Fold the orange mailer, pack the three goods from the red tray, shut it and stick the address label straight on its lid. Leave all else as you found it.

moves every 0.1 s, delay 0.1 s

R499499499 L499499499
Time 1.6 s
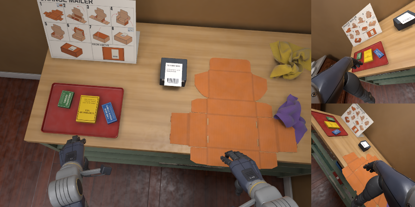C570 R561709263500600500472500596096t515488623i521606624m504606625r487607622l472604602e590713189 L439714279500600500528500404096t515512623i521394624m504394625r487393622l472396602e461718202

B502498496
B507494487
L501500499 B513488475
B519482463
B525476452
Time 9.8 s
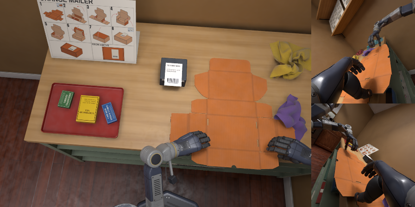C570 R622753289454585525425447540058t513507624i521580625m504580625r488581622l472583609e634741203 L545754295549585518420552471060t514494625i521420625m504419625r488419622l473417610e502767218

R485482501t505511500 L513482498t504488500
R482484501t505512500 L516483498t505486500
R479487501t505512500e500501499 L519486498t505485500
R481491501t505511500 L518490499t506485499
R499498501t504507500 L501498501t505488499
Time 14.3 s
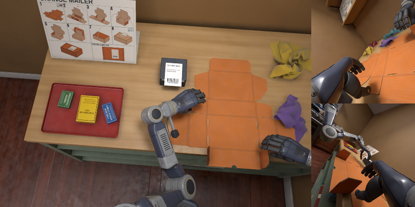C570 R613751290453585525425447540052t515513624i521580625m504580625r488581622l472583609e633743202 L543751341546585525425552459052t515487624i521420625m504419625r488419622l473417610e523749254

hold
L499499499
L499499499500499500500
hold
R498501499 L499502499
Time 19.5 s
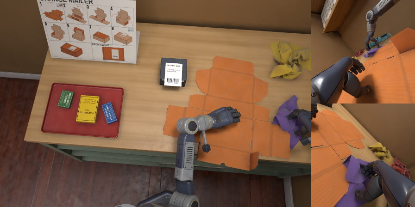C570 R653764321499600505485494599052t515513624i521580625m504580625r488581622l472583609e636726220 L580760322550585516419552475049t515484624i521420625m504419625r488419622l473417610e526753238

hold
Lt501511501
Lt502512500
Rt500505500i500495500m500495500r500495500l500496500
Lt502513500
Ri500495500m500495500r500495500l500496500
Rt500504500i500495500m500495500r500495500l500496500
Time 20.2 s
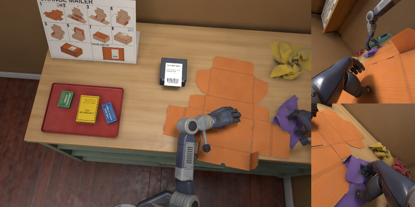C570 R653764321499600506485494599045t515516624i521576625m504576625r488577622l472580609e636726220 L581760322550585516419553475050t515485625i521420625m504419625r488419622l473417610e526752238

Rm500495500r500495500l500496500 Lt502513500
Rt500504500i500495500m500495500r500495500l500496500 Lt502514500
Ri500496500m500495500r500495500l500495500
Rt500504500i500496500m500495500r500495500
Ri500496500m500495500r500495500l500495500 Lt502515499
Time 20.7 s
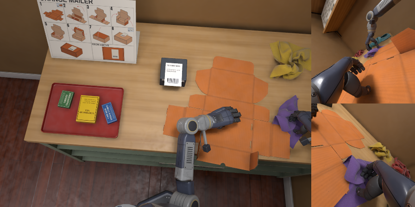C570 R653764321499600506485494599033t515521624i521570625m504569625r488570622l472573609e636726220 L581760322550585516419553475050t515485625i521420625m504419625r488419622l473417610e526752238

Rt500504500i500496500m500495500r500495500l500495500
Rt500504500i500495500m500495500r500495500l500495500
Rt499504500i500495500m500495500r500495500l500494500 Lt502515500
Rt499504500i500495500m500495500r500495500l500494500
Rt500504500i500495500m500495500r500495500l500494500 Lt502515500
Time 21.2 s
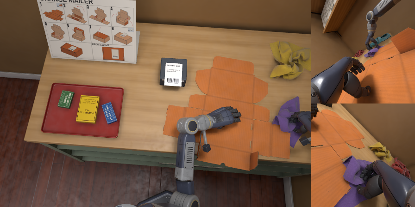C570 R653764321499600506485494599021t515526624i521563625m504561625r488562622l472565609e636726220 L581760322550585516419553476051t515486624i521420625m504419625r488419622l473417610e526752238

Rt500505500i500495500m500495500r500494500l501494500
Rt500505500i500494500m500495500r500494500l501494500
Rt500505500i500494500m500494500r500494500l500494500
Rt500505500i500493500m500494500r500494500l500494500 Lt502514500
Rt500506500i500493499m500494500r500494500l500494500
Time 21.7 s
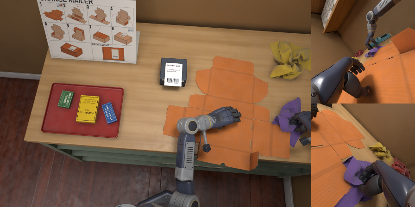C570 R653764321499600506485494599008t515532625i521556626m504554626r488553622l472555610e636726220 L581760322550585516419553476051t515486624i521420625m504419625r488419622l473417610e526752238

R499500499t500506500i500492498m500494500
Rt500507499m500496499
Rt500505499i500496499 Lt503514500
Rt501513496i499493497m500495497 Lt503513500
Rt501519494i499490496m501494497
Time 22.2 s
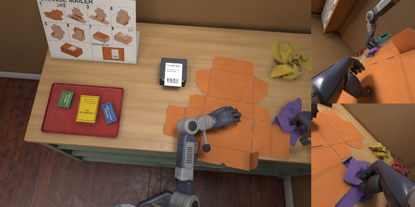C570 R653764321499600506485494599001t515534626i522551626m504549627r488547622l472549610e636726220 L581760322550585516419553476051t515486624i521420625m504419625r488419622l473417610e526752238

Rt502523492i498488495m501493496
hold
hold
hold
Lt502512500
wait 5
Lt502511500
hold
hold
hold
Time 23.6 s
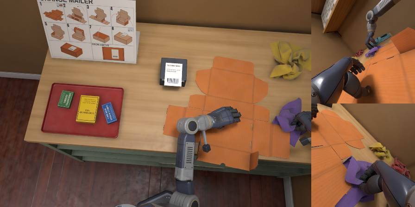C570 R653764321499600506485494599000t515534626i520550625m504549626r488547622l472549610e636726220 L581760322550585516419553476051t515486623i521420625m504419625r488419622l473417610e526752238

hold
Lt502510501
R500500500
R501498501
R503497503
R506497505
R507497506
R508498507i500489496
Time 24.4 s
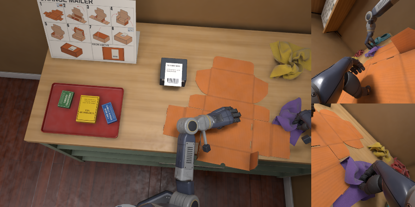C570 R655763322499600505485495599000t515534626i520549625m504549626r488547622l472549610e636724222 L581760322550585516419553476051t515485624i521420625m504419625r488419622l473417610e526753238

R509498507
R509498507
R508499506
R508498506
R506499504 Lt502511501
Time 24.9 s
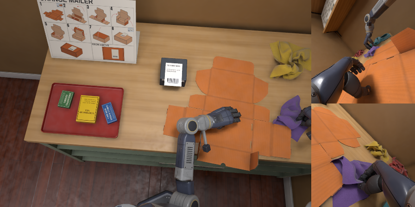C570 R660763326499600505485494599000t516534626i521550625m504549626r488547622l472549610e634719228 L581760322550585516419553475050t516485624i521420625m504419625r488419622l473417610e526752238

R503499502
hold
R501499499 Lt501512500
Lt500513500
hold
Lt500513500
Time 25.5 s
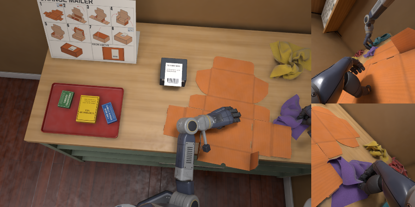C570 R661762327499600506485494599000t516534626i521550625m504549626r488547622l472549610e633717231 L581760322550585516419553475050t516484624i521420625m504419625r488419622l473417610e526753238

Lt500514500
hold
Rt501517494i499495498m500499498r499505501l499504501
R499499499t500499498i500511501m499511500r499519502l497514502 Lt500514500
R498499498t499481500i500528502m500527501r499529501l498528501
Rt499475500i500525500m500530501r499528500l502529498 Lt499515500
R497500499t499480500m501519499r501515498
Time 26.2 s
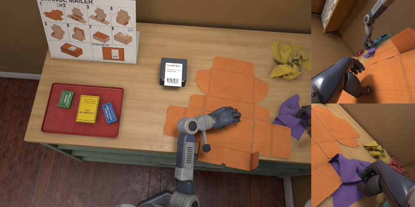C570 R661762327499600506485494599027t515526625i521568628m504568627r486570624l470571612e633718230 L581760322550585516419553475051t516485624i521420625m504419625r488419622l473417610e526752238

R496500499i500509498m500508498r501507498l502508498
R496493499
R496483499e505491499 Lt500515499
R496478499
R496478499499501500500t500501500
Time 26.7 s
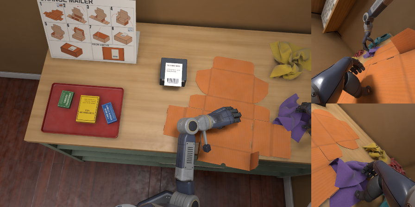C570 R660758327499600505485494599054t515512624i521581625m504581625r487582622l472584609e635717229 L581760322550585516419553475051t515486624i521420625m504419625r488419622l473417610e526752238

R491482499499504500500 Lt500514500
R483489499499509500500 Lt500513500
R477495499498513500500
R474498498498516500500 Lt500512500
R472499499498517500500
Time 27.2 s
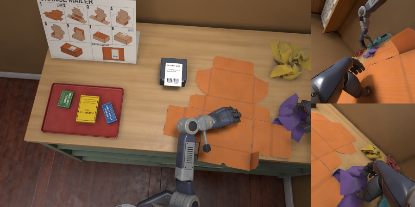C570 R652751326500600503501497600054t515512624i521582625m504581625r487582622l472584609e637717225 L581760322550585516419553475051t515486624i521420625m504419625r488419622l473417610e526752238

R472499499498517501500
R473501500498514501500 Lt500511500
R475504501499511500500e498500503
R478508501499506500500
R481511502499502500500 Lt500511500
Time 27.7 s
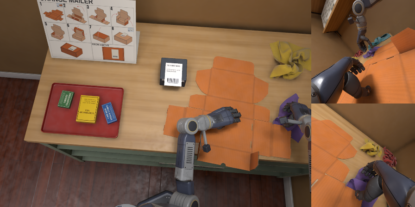C570 R638752326500600501527499596054t515513624i521582625m504581625r487582622l472584609e637719224 L581760322550585516419553475051t515485623i521420625m504419625r488419622l473417610e526752238

R486513502
R492513502 Lt500510500
R497513500
R499513499
R500512500 Lt500509501
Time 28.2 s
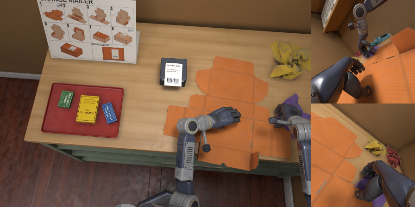C570 R633760326500600500528500596054t515513624i521582625m504581625r487582622l472584609e635723225 L581760322550585516419553475051t515485623i521420625m504419625r488419622l473417610e526752238

R499513500
R498509500
R499503500
hold
hold
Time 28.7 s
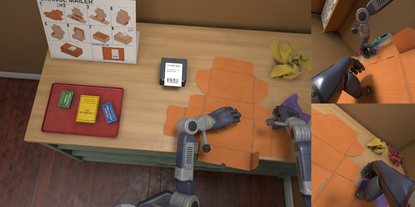C570 R633764327500600500528500596054t515512624i521582625m504581625r487582622l472584609e634725224 L581760322550585516419553475050t515484623i521420625m504419625r488419622l473417610e526752238

Rt501500500
Rr501501500
Rt501502500i500498500m500499500r501498500l500498500
Rt500510500i500490500m500490500r500490500l500489500
Rt500512500i500488500m500488500r500488500l500487500 Lt500510501
Rt500512500i500488500m500488500r500488500l500488500
Rt500511500i500488500m500488500r500488500l500488500 Lt500511501
Rt500511500i500488500m500488500r500488500l500490500
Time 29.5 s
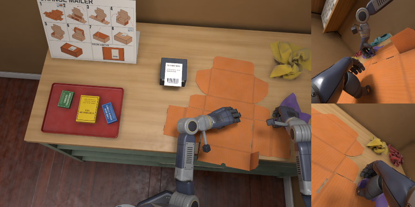C570 R633764326500600499528501596031t515522625i521568626m504568625r488568622l472569609e634725224 L581760322550585516419553475050t515484624i521420625m504419625r488419622l473417610e526752238

Rt500512500i500494500m500495500r500494500l500495500
Rt500508499i500495500m500496500r500495500l500497500
Rt500510499 Lt500512501
Rt501511497i500496499r500493500l500494500
Rt502518496i499494498m500497499l501494500
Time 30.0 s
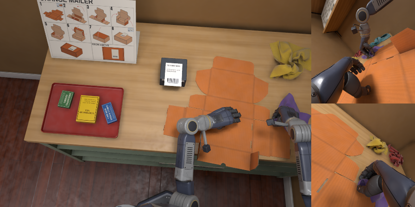C570 R633764326500600499528501596015t514527626i521558626m504558625r488558622l472560609e634725224 L581760322550585516419553475050t515484624i521420625m504419625r488419622l473417610e526752238

Rt502521494i499491497m500495498r500495499l501495500 Lt501513500
Rt503516495i499492497m500497498
Rt503508497i500494498m500498499r500498500l500498500 Lt500513500
Rt503504499i500497499m500498500 Lt500513500
Ri500498500
Rt503502500m500499500
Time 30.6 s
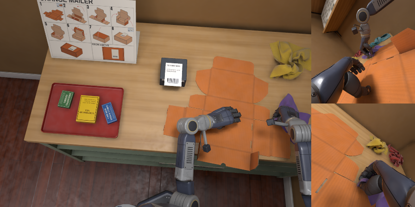C570 R634764326500600500528500596001t513539623i521554625m504556625r488552622l473553609e634725224 L581760322550585516419553475051t515485624i521420625m504419625r488419622l473417610e526752238

Rt502501500i500499500r500499500 Lt500514500
Rl500499500
Rt502500501r500499500
Rt502499501
Rr500499500
Rl500499500 Lt499514500
Rr500499500
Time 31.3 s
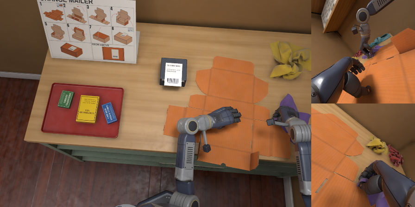C570 R634764326500600500528500596002t513538624i521554625m504556625r488550622l472551609e634725224 L581760322550585516419553475051t515486624i521420625m504419625r488419622l473417610e526752238

hold
R499500501
R500499504 Lt500515499
R501499505t502499500
R501499505
R503498504 Lt500514500
R507497503t502502500
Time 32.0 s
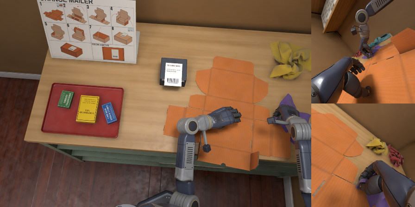C570 R634764328500600499528501596004t513535624i521553625m504556625r488550622l472551609e634724226 L581760322550585516419553475052t515486624i521420625m504419625r488419622l473417610e526752238

R509498503 Lt500513500
R510499502 Lt500513500
R510499502 Lt500512500
R511499501
R507499501
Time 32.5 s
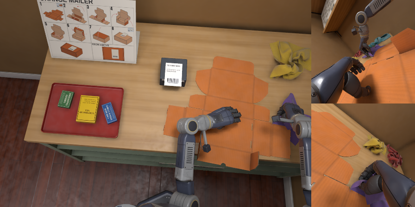C570 R639763330500600500528500596002t515537624i521553625m504555625r488550622l472551609e634723227 L581760322550585516419553475051t515486624i521420625m504419625r488419622l473417610e526752238

hold
hold
hold
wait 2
R500500503
R500500506e498494506
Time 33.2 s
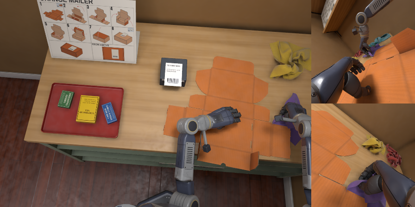C570 R641763330500600500528500596003t515536624i521553625m504555625r488550622l472551609e634722227 L581760322550585516419553475051t515485624i521420625m504419625r488419622l473417610e526752238

R500499507 Lt500512500
R500499507
R499500507
R500500507
R500499508
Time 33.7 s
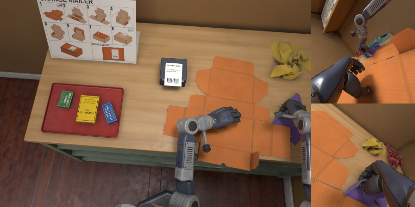C570 R642763334500600500528500596004t515535625i521553625m504555625r488550622l472551609e632720231 L581760322550585516419553475051t515485624i521420625m504419625r488419622l473417610e526752238

R500499507
R500500507
R501500507
hold
Lt500511500
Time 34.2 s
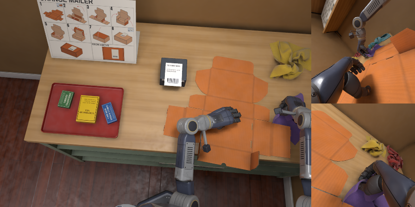C570 R642763338500600499528501596006t516533625i521553625m504555625r488550622l472551609e629718235 L581760322550585516419553475051t515486624i521420625m504419625r488419622l473417610e526752238

hold
hold
hold
Rt499507498i500499500m500499500 L502508500497500507500
Rt500516495i499495498m501496499 L505510501495500514500
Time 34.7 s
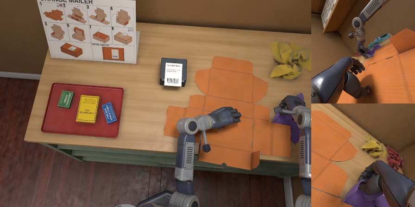C570 R642763338500600500528500596006t516533625i521553625m504555625r488550622l472551609e629718235 L581760322549586515418551475050t515485623i521420625m504419625r488419622l473417610e526752238

Rt502526490i499489496m501493498 L506511502495500517500t501511501
Rt503533485i499485493m501492496r500499500 L506512502495499517500t501510501
Rm500493496 L504513501495499517500
Rl500499500 L503514500494500517500
Rr500499500 L502515501494500516500t502509501
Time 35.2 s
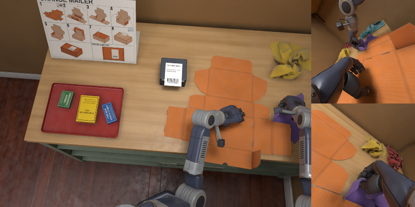C570 R642763338500600500528500596000t517539624i525552625m504552624r488549622l472551609e629718235 L583763323520598507407521471052t514486624i521420625m504419625r488419622l473417610e532746245

Ri495486494m501494498 L501516501495500514500
L499517500497500510500t502508501
R500500501t502529486 L497517499498500506500
R500500504i495485493m500493497r500499500l500499500 Lt502507501
R500500506i495484493 L495516498
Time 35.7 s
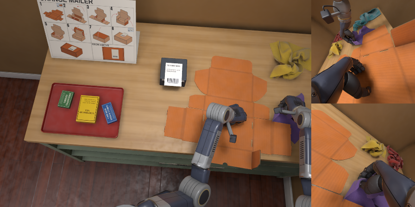C570 R642763338500600500528500596000t516540624i524552625m504551625r488548622l472550609e629718235 L584764323500600501405500470053t515488624i521420625m504420625r488419622l473417610e535739251

R500500507 Lt502506500
R501500508t504530486
R501500508m501493496
R500500508501499500500i492487494 Lt502506501
R498501507 Lt502505501
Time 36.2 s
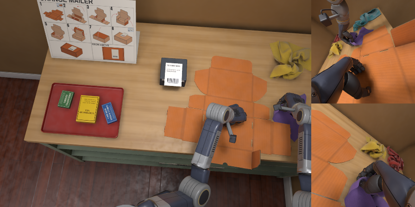C570 R642764342500600500527500596000t516542623i527550625m504552625r488547622l472549609e626717239 L584764323501600501405501470053t515488624i521420625m504420625r488419622l473417610e535739251

R498501507
R498501507i494484493
R498501506 Lt502505501
Lt502504501
Lm500501500
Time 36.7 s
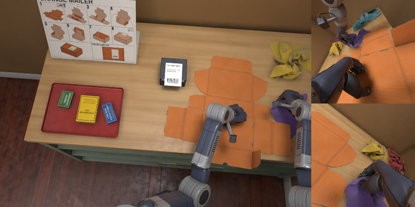C570 R642764345500600500527500596000t515543623i525552626m503553625r488546622l472549609e623715243 L584764323500600501405500470053t515487624i521420625m504419625r488419622l473417610e535739251

hold
hold
R504500497500499499500
R508500493
R510500491500499500500
R508500492 Lm499501501
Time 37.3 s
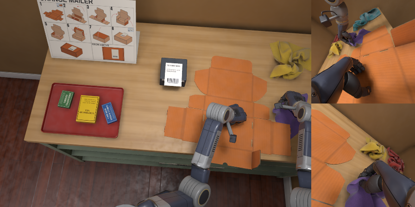C570 R644764343500600500526500597000t515543623i525552626m503553625r488547622l472549609e624715241 L584764323500600501405500470052t515487624i521419625m504419625r488419622l473417610e535739251

R505500496500499500500 Lt503504501
hold
R499500500
hold
Lm500501500
Lt503503500
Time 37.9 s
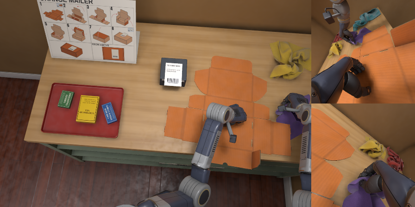C570 R646764341500600500525500597000t515543623i525552626m503553625r488547622l472549609e626716239 L584764323500600501405500470052t515487625i521420625m504420625r488419622l473417610e535739251

hold
hold
R499501501
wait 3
Rt504523489i495487494m501494497r499503500l499503501
Rt502503498i497502499m500507500r499514502l497511502
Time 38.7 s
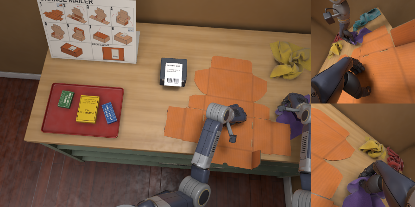C570 R646764341500600500525500597000t514543623i524552626m503553625r488547622l472549609e626716239 L584764323500600501405501470052t515487624i521420625m504420625r488419622l473417610e535739251

Rt501478502i499521501m500520501r498529501l498524501
Rt502470502i499527499m501523500r499528500l501529499 Lt504502500
Rt501472501i499523499r501519499l503521498 Lt504502500
Rt500487499m500509499r502509499 Lt504502501
Rl501503499 Lt504501501m500500501
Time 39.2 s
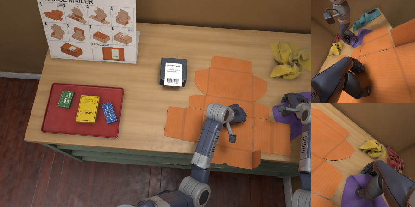C570 R646764341500600500525500597048t515515625i521579625m504578626r487578622l472581610e626716239 L584764323501600501405501470053t515487624i521420625m504420625r488419622l473417610e535739251

Li500501500
Rl500501500
hold
Lt503501501
hold
R500495500 Lt503500501
R500486500
R499480501 L495512498
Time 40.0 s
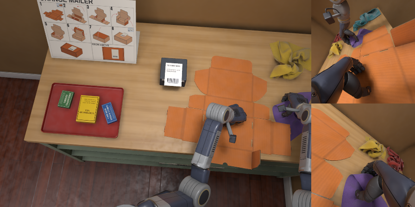C570 R646763341500600500525500597052t515513624i521581625m504580625r488581622l472583609e626716239 L584764323500600501405501470052t515487624i521420625m504419625r488419622l473417610e535739251

R499479500 L496505498e501500498
R498480499 L491497501500499498500m500501500e501500498
R497480497500498501500 L482490507502498494500
R492483493502495501500 L472483513504497489500t499500500
R488488488504491501500e513505483 L464481517505497485500t498500500i500499500
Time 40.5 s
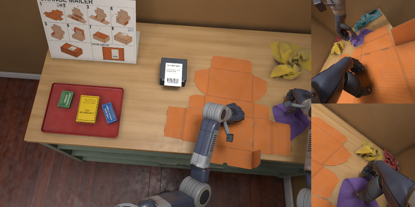C570 R646753341500600500523500597052t515513624i521581625m504580625r488581622l472583609e628712239 L581762325504600502405504469052t518487625i521420625m504420626r488419622l473417610e534740250

R485494484505488502500 L461483518506497483500t498500499
R483498482506486502500 L461484520506496483500
R482499481507484503500 L462488521505496485500t499500500e492503511
R482499480507483503500 L463494521505497487500t499500500e492501513
R481499481507484503500 L464500520504497490500e490501515
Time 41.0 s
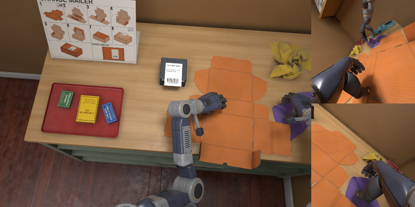C570 R638749333495599510500490599052t515513624i521581625m504580625r488581622l472583609e635720227 L562753336533593514413536465052t516487624i521420625m504420625r488419622l473417610e529744253

R481499481507484503500 L465506520503497492500e488501516
R482498481507484503500 L466509520503498493500e487501517
R482498481507484502500 L467509521503497494500
R482499481506484502500 L474507516502498496500
R482499481506484503500 L488503506501499498500
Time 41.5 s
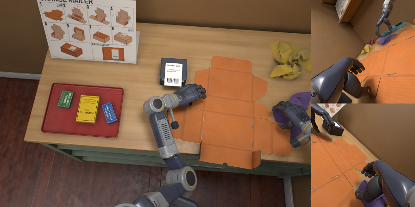C570 R628748323486597522471475592052t515513624i521581625m504580625r488581622l472583609e636730216 L543756348546586522422551463052t515487624i521420625m504420625r488419622l473417610e523745262

R482499481507484503500 L497500500
R482499481507484503500
R483499481507484503500
R482499482507484502500
R482499482506485502500e497506495
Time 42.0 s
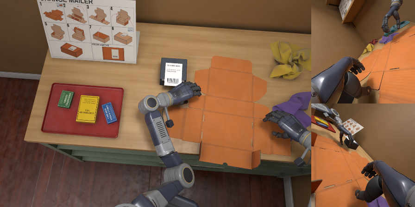C570 R618748313474592528446462575052t515513624i521581625m504580625r488581622l472583609e633738211 L540756350548585523424553463052t515487624i521420625m504420625r488419622l473417610e521745263

R483501480505485503500
R485504478505487503500
R486506476504491503500
R487508474502493502500
R488510473501494502500
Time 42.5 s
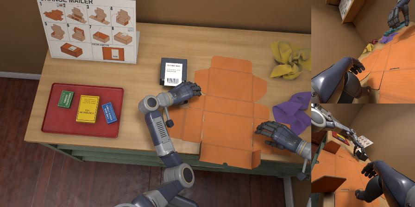C570 R609749302462587530432452555052t515513624i521581625m504580625r488581622l472583609e630744206 L540756350547585523423553463052t515487624i521420625m504420625r488419622l473417610e521745263

R489512472501495503500e491515481
R489512472502496503500e490515480
R492508479501497502500
R495503490
R498501498500499500500
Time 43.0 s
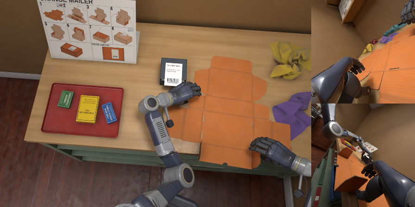C570 R603755288456585530429447547052t515513624i521581625m504580625r488581622l472583609e625753196 L541756350547585523423553463052t515487624i521420625m504420625r488419622l473417610e521745263

R499500500
hold
hold
hold
R499499498 L500499499
hold
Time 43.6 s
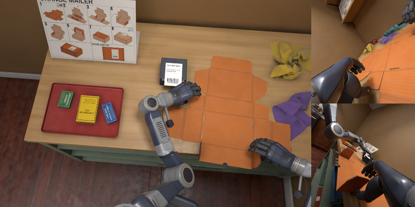C570 R603755288456585529429447546052t515513624i521581625m504580625r488581622l472583609e625753196 L540756350547585523423553463052t515487624i521420625m504420625r488419622l473417610e521745263

hold
R499499499
hold
R499500499 L500500499
R497506500 L500505499
R494512500 L501510499
R491512500500501500500 L502510500500501500500
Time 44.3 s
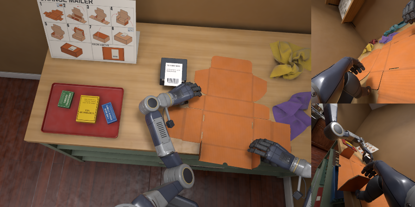C570 R602757287456585529429447546052t515513624i521581625m504580625r488581622l472583609e624753195 L541758350547585523423553463052t515487624i521420625m504420625r488419622l473417610e521745263

R490507499 L503506501500502500500
R488503498500503500500 L502502503500503500500
R486501498500505500500 L501500505500504500500
R483500497500506500500 L499500507500505500500
R482500496500506499500 L498500509500506500500
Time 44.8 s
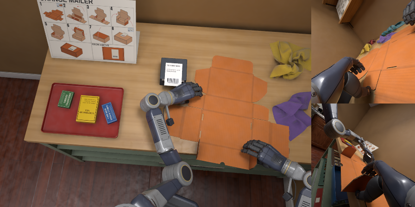C570 R596760287457585532432447551052t515513624i521581625m504580625r488581622l472583609e619758193 L543761352548585520421552467052t515486624i521420625m504420625r488419622l473417610e520745265

R482500496500506499500t501501501 L498499509500507499500
R485498497500506500500 L498499508501506499500
R498490499 L497497506501503500500
R512483502 L497494503500501500500
R520481513e526483513 L497493502
